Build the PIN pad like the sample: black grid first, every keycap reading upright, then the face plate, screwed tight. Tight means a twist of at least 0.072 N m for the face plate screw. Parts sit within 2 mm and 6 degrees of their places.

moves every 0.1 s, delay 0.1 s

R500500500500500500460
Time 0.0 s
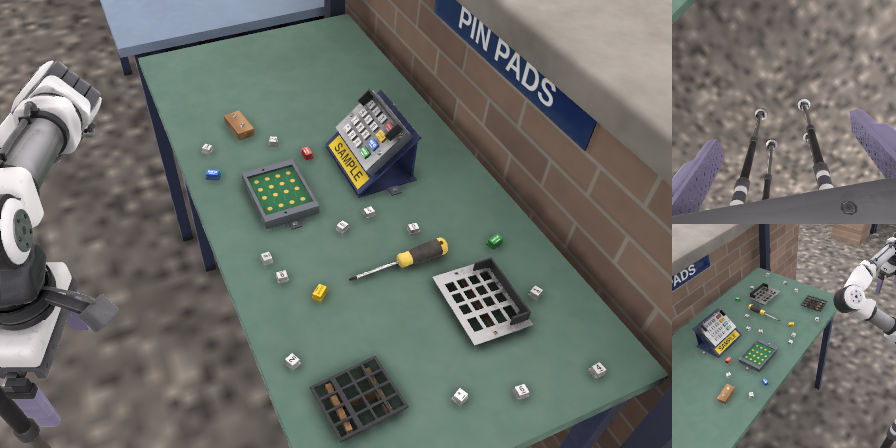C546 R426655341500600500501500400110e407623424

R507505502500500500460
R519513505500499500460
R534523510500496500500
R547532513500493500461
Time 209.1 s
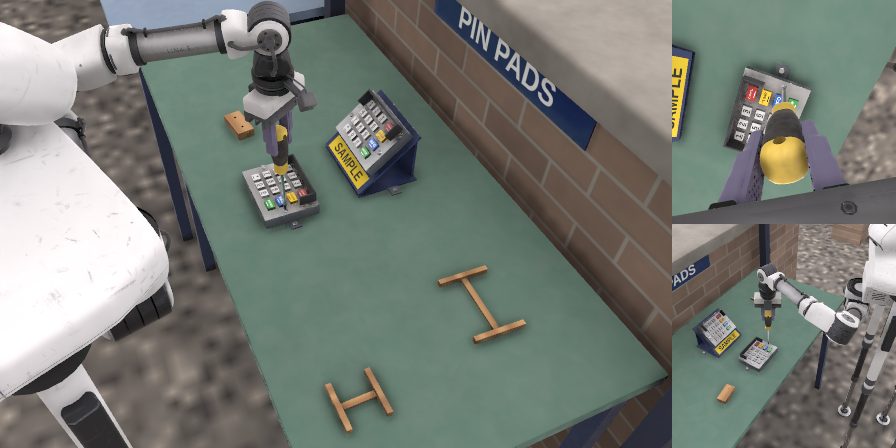C546 R476678467500600500454500411031e388632449

R500500499500436501500e500500500
R500499499499436500500e500498499
R500500499499435500500e500499500
R500500499499435500500e500502501
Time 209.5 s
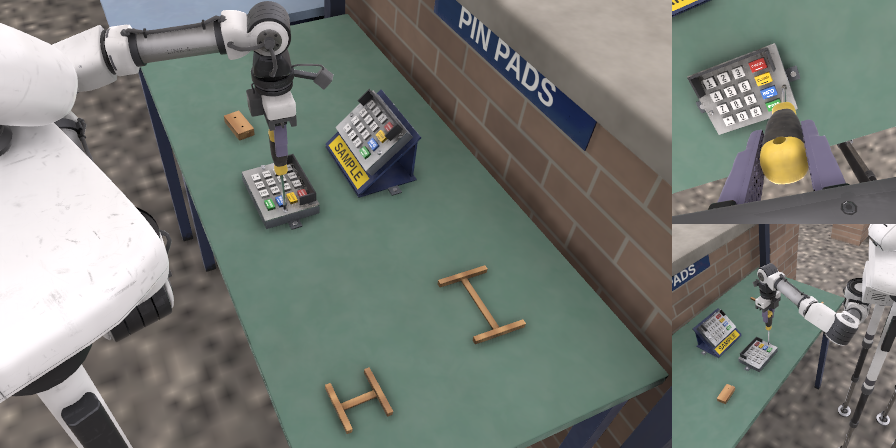C546 R476678467500600500540500408031e388633449

R500500499500435501500e501501501
R501500500500435500500e501499500
R501499500500435500500e501499500
R500500500499435500500e500496498
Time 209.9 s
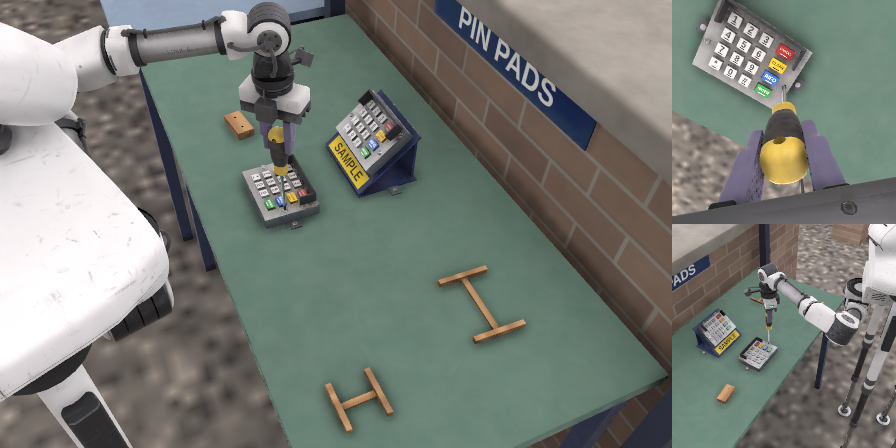C546 R476678467500600500596500474031e388633450

R501500500499435500500e501499500
R501501500499448500500e501499500
R500503499500472500500
R499503500500504500500
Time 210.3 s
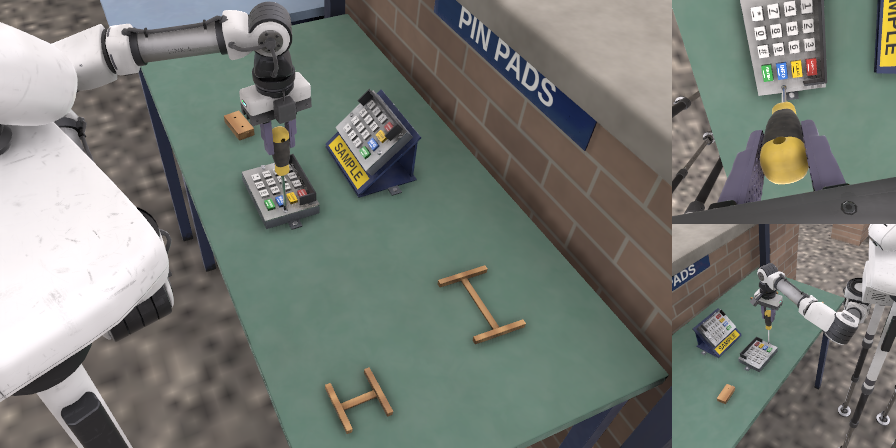C546 R476678467500600500584500554031e388632449

R499502500500533500500
R500502500500552500500e501518509
R499502500500559500500e501515507
R499502500501560500500
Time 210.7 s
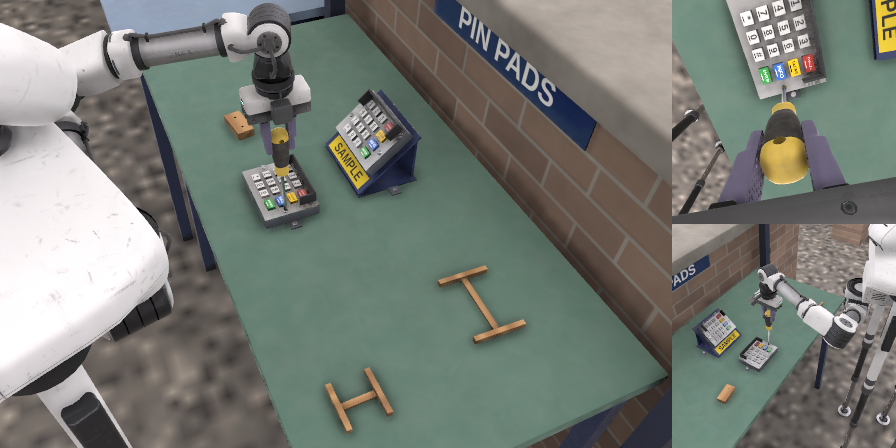C546 R476678467500600500596500527031e388637452

R499502500501560500500e501512505
R500502501500560500500e502506503
R500502501500560500500e500498499
R500502501501560500500e500503501
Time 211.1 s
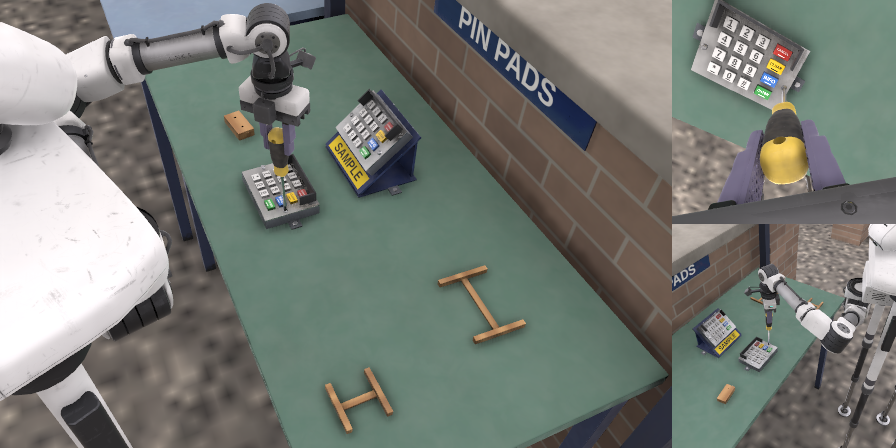C546 R476679467501600500586499449031e389641453

R500502501501560500500e500500500
R500502501501561500500e501504502
R500502501500561500500e500498499
R500502501501560500500e501502501
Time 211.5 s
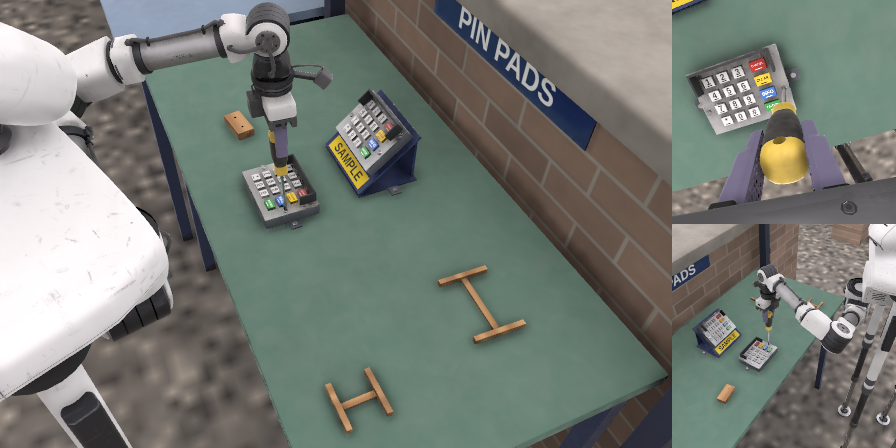C546 R476679467501600500522500402031e389641454

R500502501501560500500e500498499
R500502501501560500500e502502502
R501502501501560500500e501496499
R501502500501560500500e502502502
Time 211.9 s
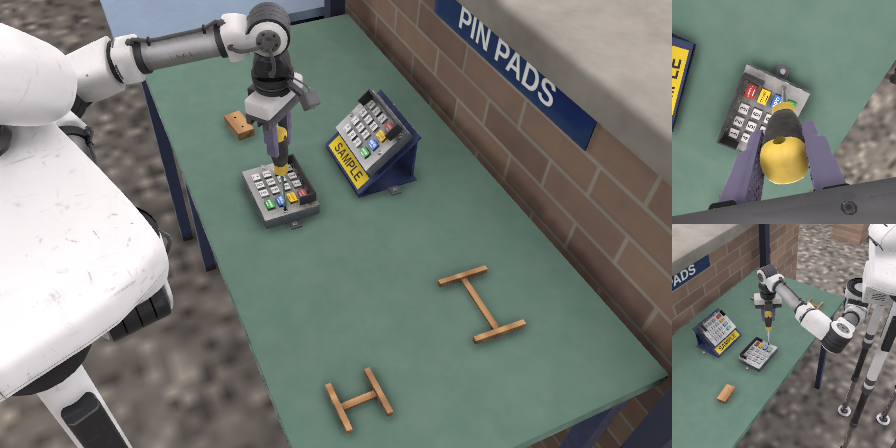C546 R476679467501600499444500417031e389641454

R501502500501560500500e501499500
R501502500501561500500e501504502
R501502500500561500500e500497499
R501502500500548500500e500497499
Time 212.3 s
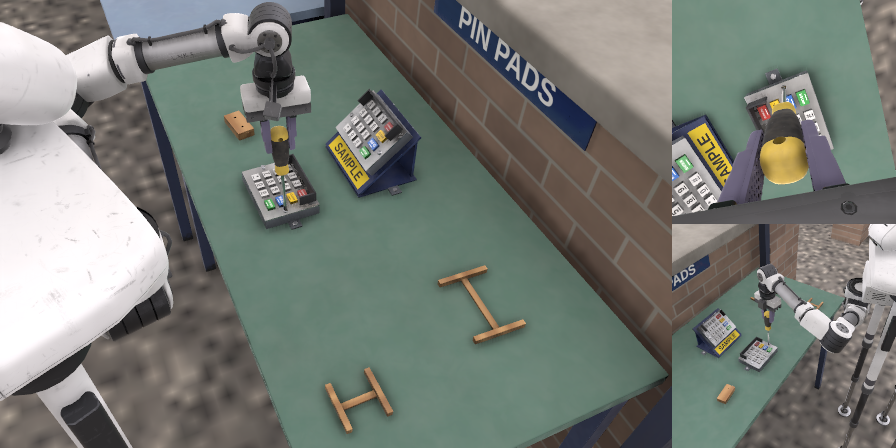C546 R476679467500600500401500484031e389641454

R500502500500527500500
hold
hold
hold
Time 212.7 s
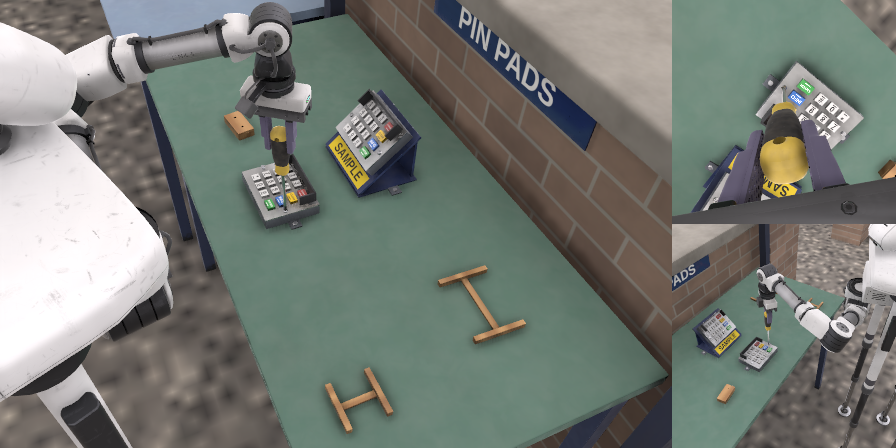C546 R476679467500600500404500526031e389641454

R500496501500500500500
R499491503500496500500
R496488509500478501500e498484493
R493491513500459501500e495479489
R492494515500447500500e494477486
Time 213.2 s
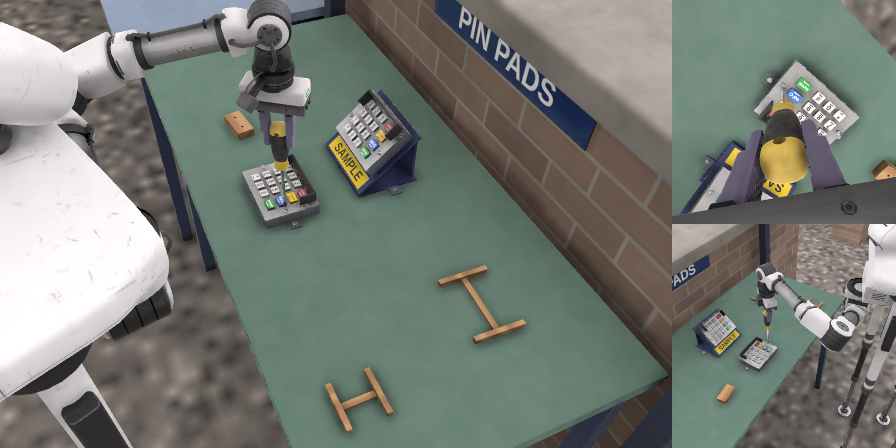C546 R476676469500600499401500516031e389638453

R492496514500444500500e495481488
R493498513500443500500e497493495
R493498512500443500500
R494499512500443500500e498501499
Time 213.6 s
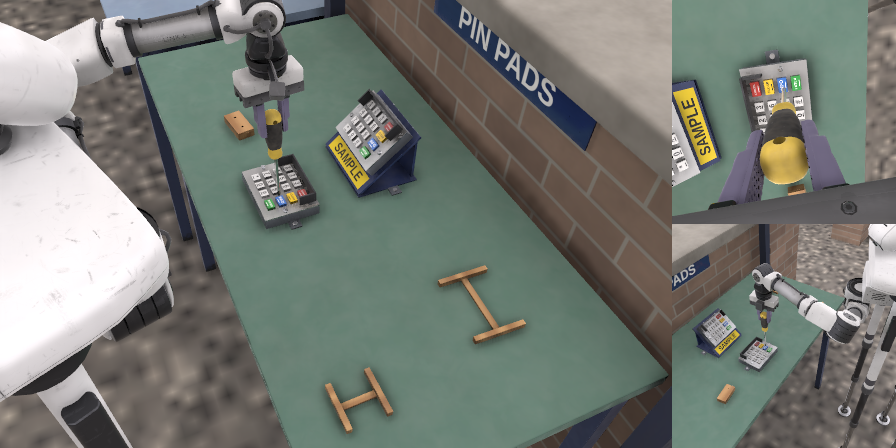C546 R473674474500600500417500444031e387631449

R493498512500443500500e499497497
R494499512500443500500e499504501
R493499512500443500500e499499499
R493499513500443500500e499504502
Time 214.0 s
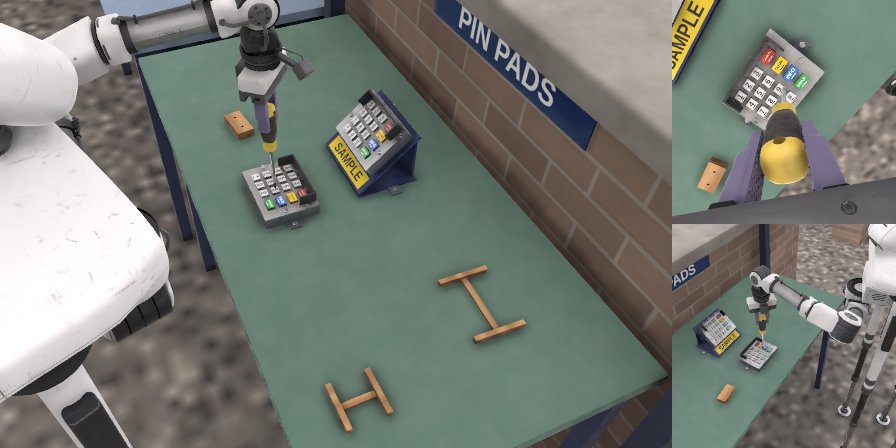C546 R470674479500600500481500402031e387631448

R493499512499443500500e499499499
R494499512499443500500e499501500
R493499512500443500500e499499499
R493500512500443500500e500498499
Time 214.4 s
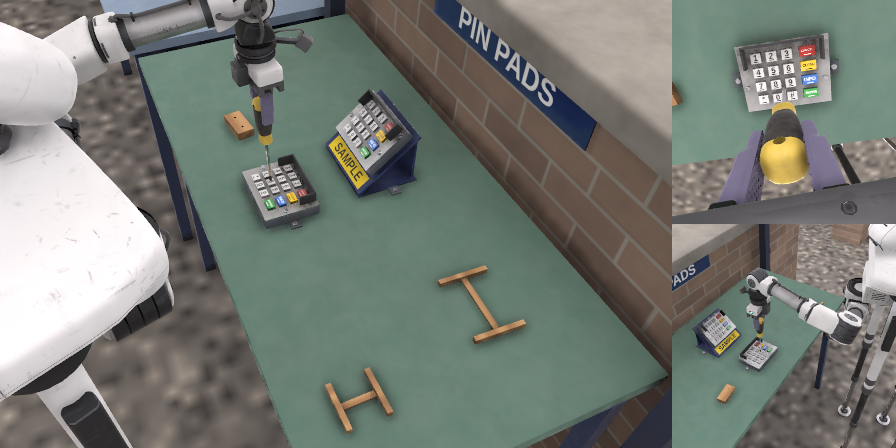C546 R467674484500600500556500417031e386631448

R493500513500443500500e499502500
R494499513500443500500
R494499512500443500500e500503502
R493500512500443500500e499500500
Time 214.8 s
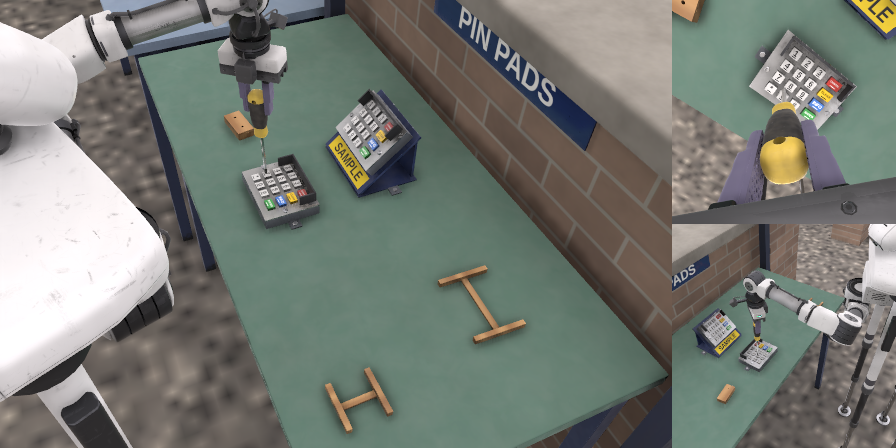C546 R465674489500600500598500481031e386632448

R493502513499445499500e499503501
R492503514499453499500e499506502
R492505514500465500500e499506502
R495504509500480500500e499503501
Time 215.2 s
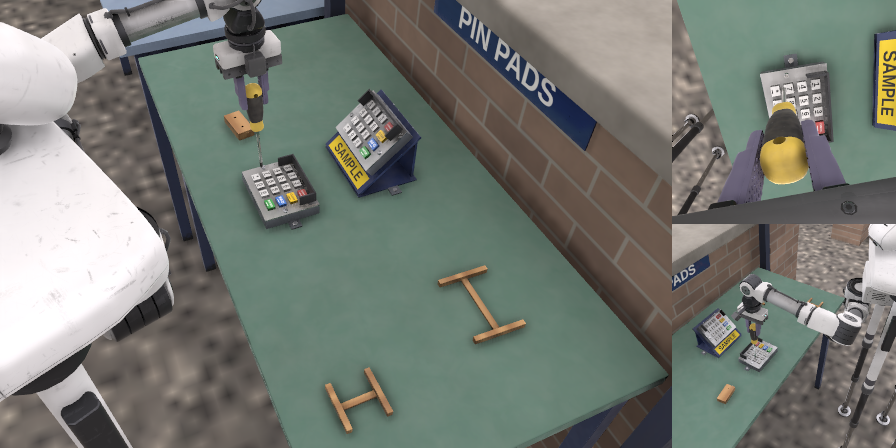C546 R462674494500600499585500552031e386633448

R498502504
hold
hold
R503501503
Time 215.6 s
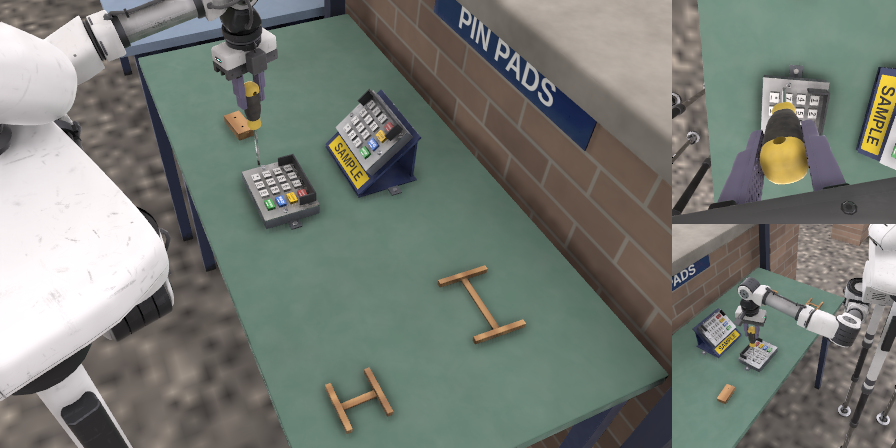C546 R460675496500600500575500566031e386634449

R506502505
R505504504
R502505501
R500505500
